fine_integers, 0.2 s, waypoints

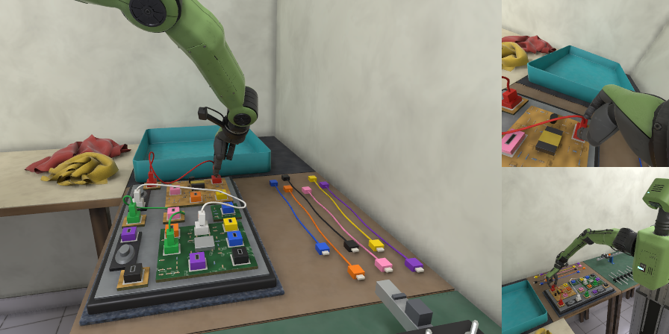R 244 -632 73, 11 24 -96, 97 -25 4, 6, tips 15 32 124, 16 60 124, 7 45 62, -10 43 56. Base. Camera -572 -436 359, 89 -32 -32, -34 -94 -1
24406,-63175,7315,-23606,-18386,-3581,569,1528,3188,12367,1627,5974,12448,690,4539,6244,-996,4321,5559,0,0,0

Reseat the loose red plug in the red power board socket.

23980,-63153,6764,-23406,-19046,-3043,0,1941,6870,10559,2276,2562,10579,685,4446,6333,-995,4329,5562,5,0,13
